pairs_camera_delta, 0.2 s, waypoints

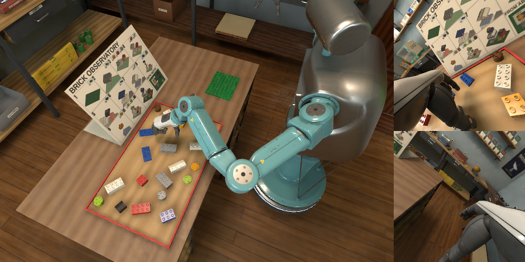R 352 -606 1224, -1 55 83, -83 -46 30, 96, tips 15 -12 123, 21 106 124, 4 106 125. L -125 9 988, -1 55 83, 100 3 -1, 49, tips 15 -3 125, 15 -90 126, 6 -43 74. Base. Camera 888, 1 -55 -83

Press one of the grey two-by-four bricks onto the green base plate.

R: position x=+0 y=+0 z=+0 rotation rx=+0.4 ry=-0.5 rz=-0.6 | L: position x=+14 y=+37 z=-24 rotation rx=-0.1 ry=+1.9 rz=+2.8 grip=-1 thumb thumb_x=+0 thumb_y=+0 thumb_z=+0 index index_x=+0 index_y=+0 index_z=+0 middle middle_x=+0 middle_y=+0 middle_z=+0
